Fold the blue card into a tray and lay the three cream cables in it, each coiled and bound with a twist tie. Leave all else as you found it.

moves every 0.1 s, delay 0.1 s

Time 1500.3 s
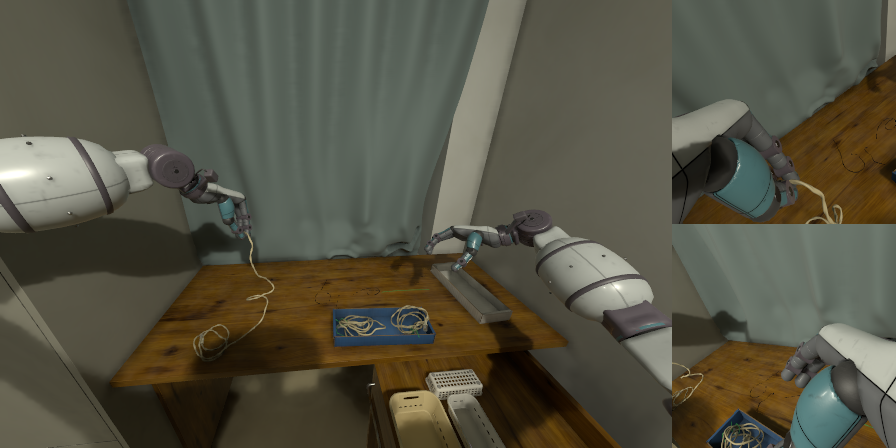C522 R586594406428564473460493591087t521506654i530612655m506615655e637593289 L429572402520598498480502402000t524449652i532435655m506441651e349526282 E500523

R444478493495499508500i500496500m500495500e491505506 L497468500499501485500t500486495i498513495m500499501e495504493
R444477493495499508500t500502500i500498500m499500500e490505507 L497467500499501485500t500487496i499512495m500499501e495504494
R444480493495499508500t501512500i500492500m500496500 L497469500499501485500e496504495
R445480493495499507500t500499500i500499500m500499500 L498469500499501486500t501485495i500514495m500501500
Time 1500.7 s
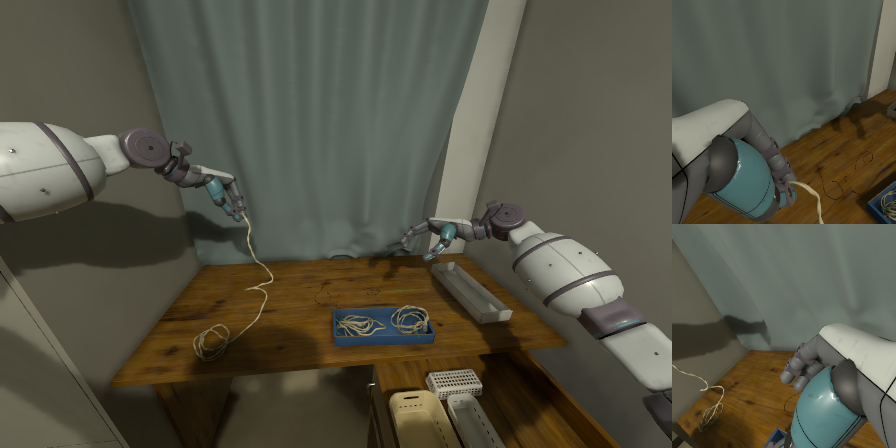C522 R559583402422553467459496591077t521510654i530607655m506608655e633596292 L429556402542591497479506402000t522450652i529435655m506440652e346527279 E500523

R447478494495500507500t500509500i500493500m500495500 L498466500500501486500t501486495i500514495m500501500
R451481494496500507500t499494500i500503500m500499500 L498465498499502486500t501489496i500512496m500499500
R455484494496500506500i500502500m500500499 L498462497499501486500t500487496i499513495m500501500
R462485495497499505500m500502500 L499457496499501486500t501484494i499515494m500501499e499499498
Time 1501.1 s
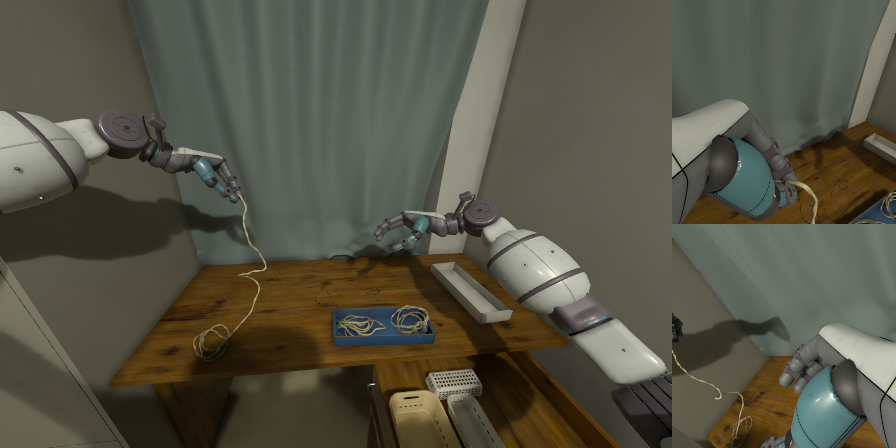C522 R537575400417543463459498591070t521514654i530604655m506605655e627598296 L429541402559580495479510403000t523450653i530435656m506439652e345529278 E500523

R467487495497499505500 L500455494499500486500t501481493i499517493m500503499e499495497
R473489496498500504500 L501450492498500486500t502478491i500519492m500503498e500493498
R478491497498500503500 L501447491498500487500t502476490i500521491m500504498e500494497
R484493498 L501442489498500487500t503473488i499523490m501504497e501491498
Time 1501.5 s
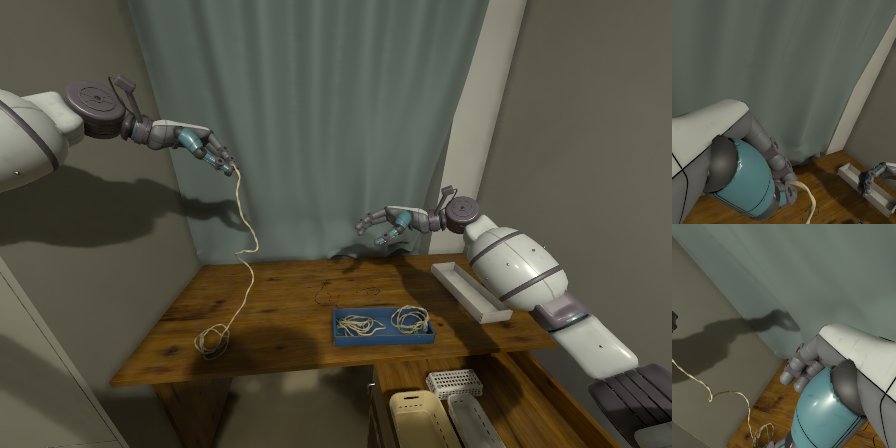C522 R524569398415537461458500591076t521510654i530606655m506607655e622600300 L429521399574567493481511403000t523449653i531435656m506441652e345527277 E500523

R489495499499500502500 L501440488498499488500m501504498
R495499499 L502437487497499488500
R498500499 L502434486497499488500e504484500
L503432485498499488500e504482499
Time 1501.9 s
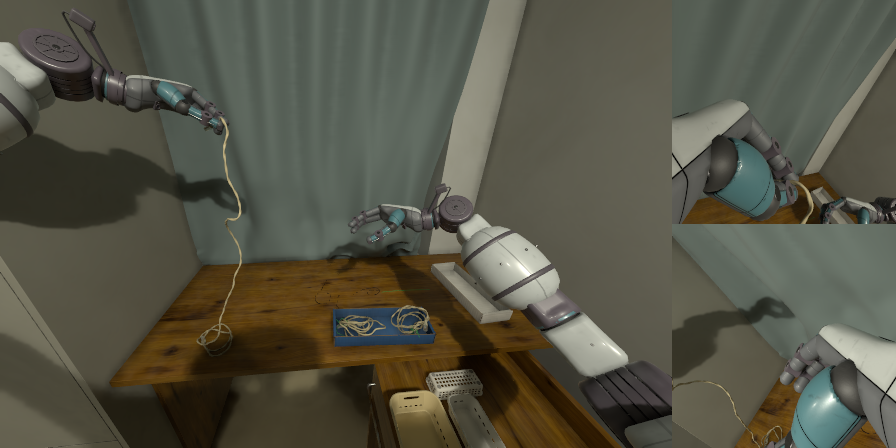C522 R520567397415534460458500591076t521510654i530606655m506607655e620600301 L430494394585553492484511402000t524449653i531435656m507442651e346523276 E500523

L503432484498498488500e505482500
L502434485497498488500e506482500
L502433485497499488500e508481502
L503433486498499488500e509480502
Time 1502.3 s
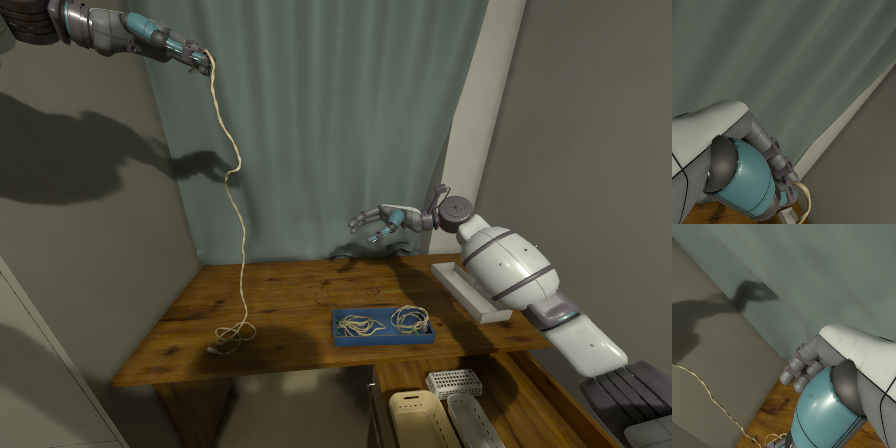C522 R519568397415534460458500591076t521510654i530606655m506607655e620601301 L431469389592540493488510401000t524449653i531435656m507442651e348515276 E500523

L503434486498498488500e509480502
L503431484498498488500e510476500
L503433484497499488500e512480503
L503434485497499487500e514482508
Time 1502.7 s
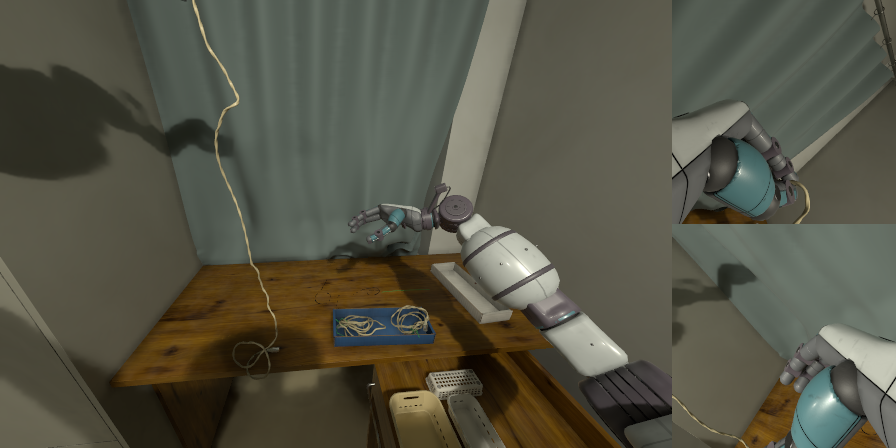C522 R519567397415534461458500591076t521510654i530606655m506607655e620600301 L432436382597522494492508401000t524449653i531435656m507442651e352506277 E500523

L503432486498498487500
L503434486498498488500e517480509
L504433485498498488500e519478508
L504433484497499488500
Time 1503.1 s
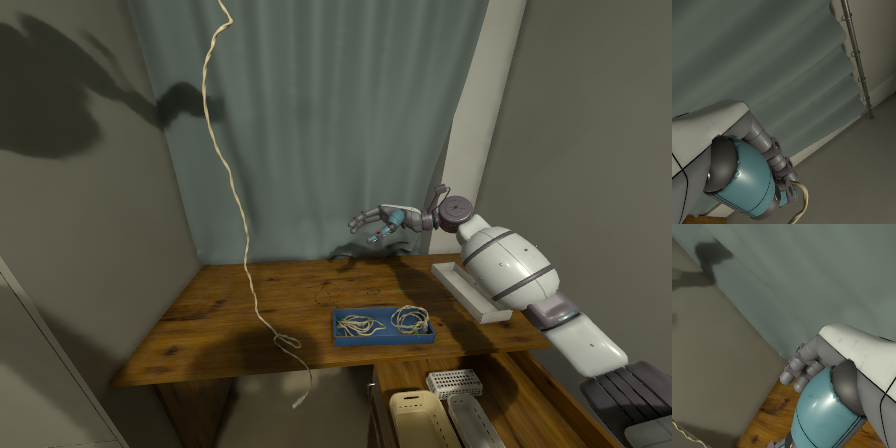C522 R519567397415534460458500591076t521510654i530606655m506607655e620601301 L434407376600504495495506400000t524449653i531435656m507442651e359498280 E500523

L504433484497499488500e525474507
L504432484498498488500
L504433486498498487500
L504432485498498487500
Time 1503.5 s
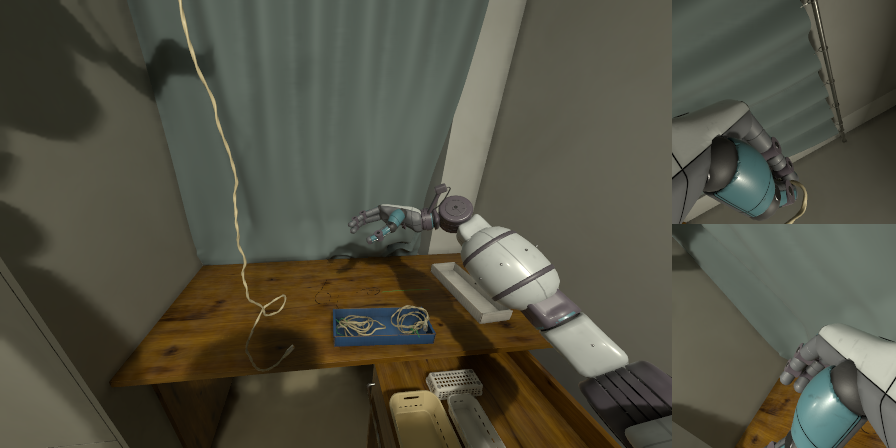C522 R519567397415534460458500591076t521510654i530606655m506607655e620600301 L435378369599488497497503400000t524449653i531435656m507442651e370486283 E500523

L504438486497498488500
L504460490
L502485496499499497500
hold
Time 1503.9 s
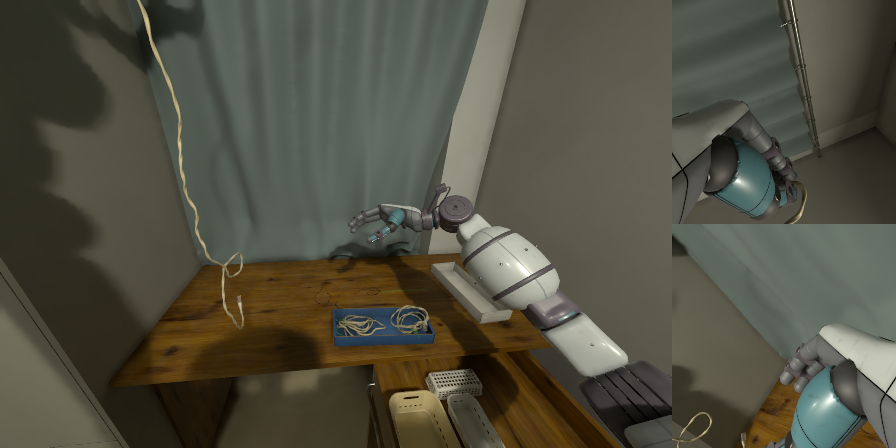C522 R519567397415534461458500591076t521510654i530606655m506607655e619600302 L437356365597476499499500400000t524449653i531435655m507442651e382472283 E500523

hold
L498501502500500499500
hold
R501499499
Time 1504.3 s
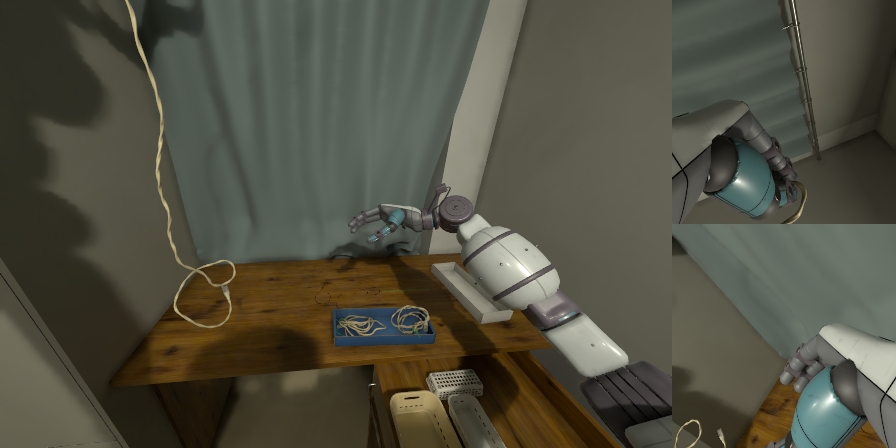C523 R519567397415534460458500591076t521510654i530606655m506607655e620600301 L436357365597474500499500400000t524449653i531435655m507442651e383472282 E500523

hold
R500499499 L500500500
hold
hold
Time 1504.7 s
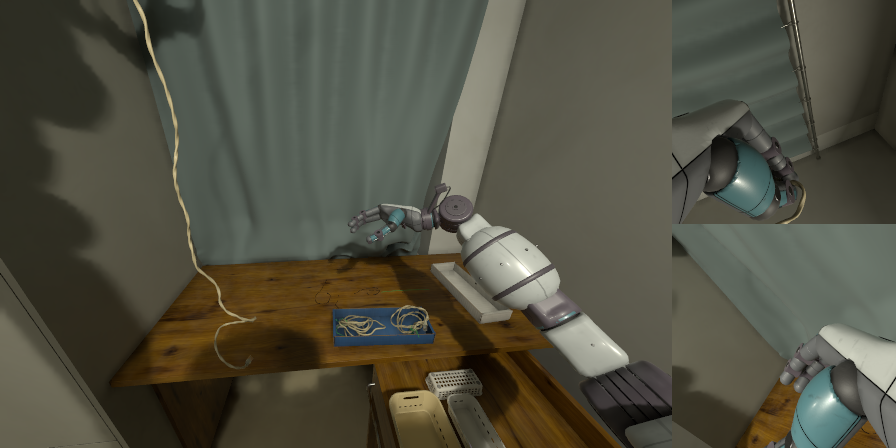C522 R519567397415534461458500591076t521510654i530606655m506607655e620600301 L436357365597474499499500400000t524449653i531435655m507442651e382473282 E500523

hold
hold
hold
hold
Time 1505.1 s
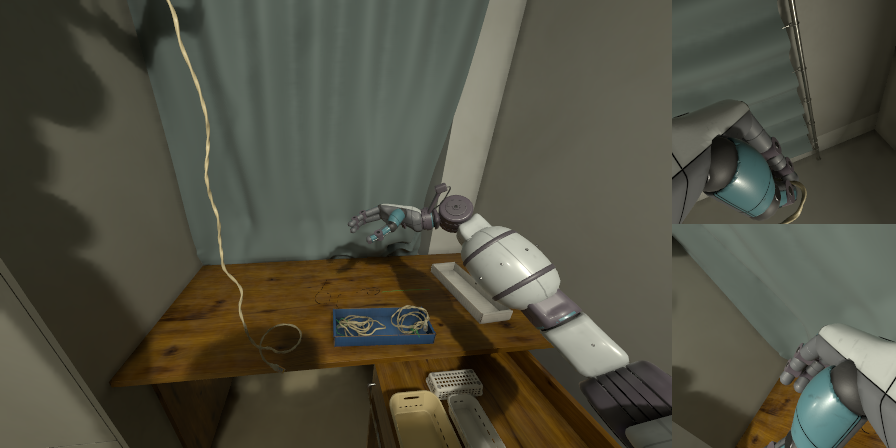C522 R519567397415534461458500591076t521510654i530606655m506607655e620600301 L436357365597474499499500400000t524449653i531435655m507442651e382473282 E500523

hold
hold
hold
hold
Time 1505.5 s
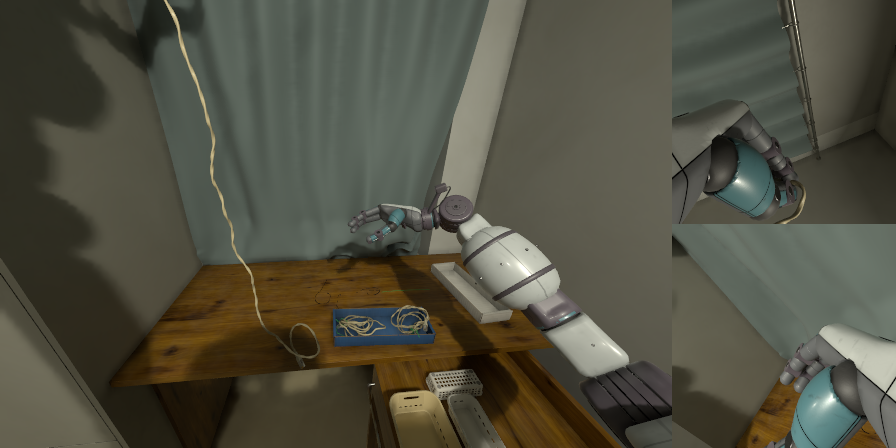C522 R519567397415534461458500591076t521510654i530606655m506607655e620600301 L436357365597474500499500400000t524449653i531435655m507442651e382473282 E500523

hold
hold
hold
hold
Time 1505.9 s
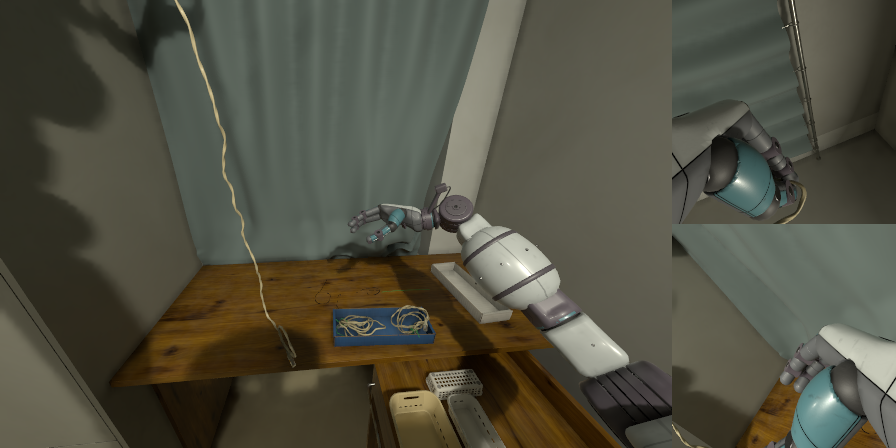C522 R519567397415534461458500591076t521510654i530606655m506607655e620600301 L436357365597474499499500400000t524449653i531435655m507442651e382473282 E500523

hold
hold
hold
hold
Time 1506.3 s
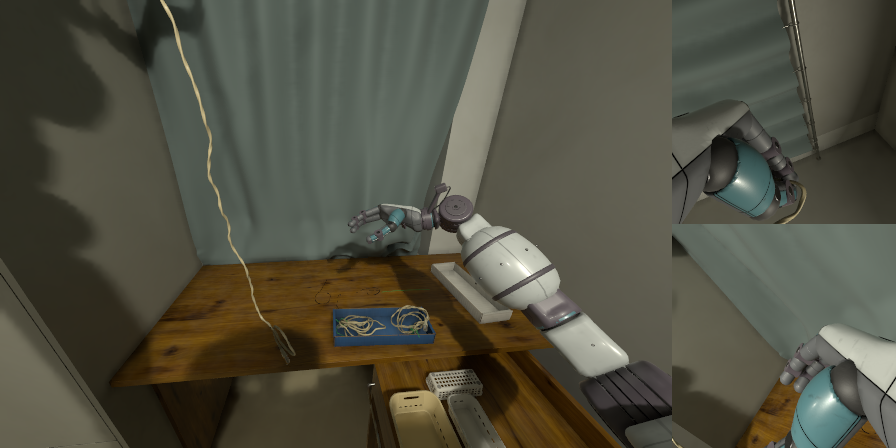C522 R519567397415534461458500591076t521510654i530606655m506607655e620600301 L436357365597474499499500400000t524449653i531435655m507442651e382473282 E500523

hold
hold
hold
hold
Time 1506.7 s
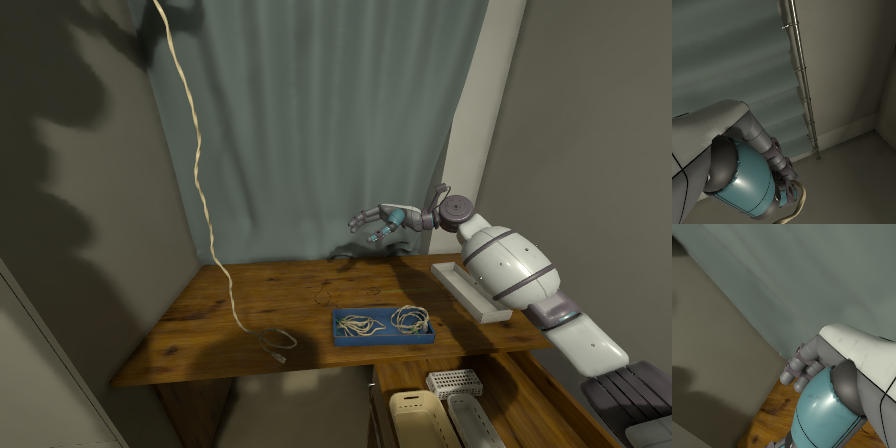C522 R519567397415534461458500591076t521510654i530606655m506607655e620600301 L436357365597474499499500400000t524449653i531435655m507442651e382473282 E500523

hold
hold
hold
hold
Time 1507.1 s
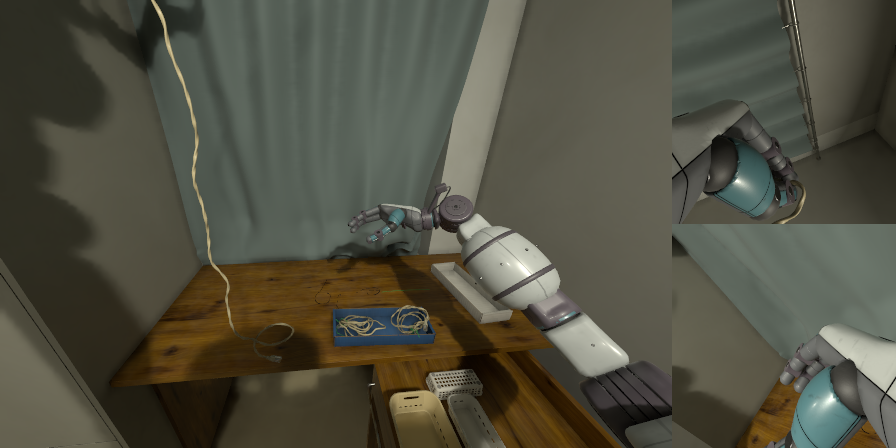C522 R519567397415534461458500591076t521510654i530606655m506607655e620600301 L436357365597474499499500400000t524449653i531435655m507442651e382473282 E500523

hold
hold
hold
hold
